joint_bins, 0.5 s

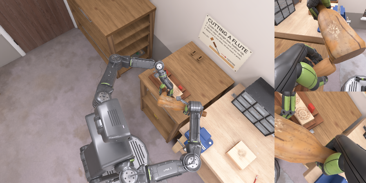R joints 86 12 -81 75 79 -80 28, 523 22 1013, -32 -14 -94, 76 55 -34, 0, tips 14 44 122, 21 47 125, 5 44 123, -13 47 122, -28 50 110. L joints 66 59 -73 88 123 -63 -20, 457 200 974, -43 -38 -82, -67 74 1, 32, tips 12 -22 124, 21 -69 125, 5 -69 126, -13 -65 122, -27 -66 109. Torso joints 463. Base. Camera 95 -264 2278, 14 39 -91, 93 -38 -2

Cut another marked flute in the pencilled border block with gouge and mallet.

134 173 150 174 183 95 81 0 128 128 128 128 128 127 128 128 128 128 128 128 129 126 127 127 128 128 126 129 128 126 45 129 128 128 128 127 128 128 128 128 128 129 127 128 128 128 129 128 128 128
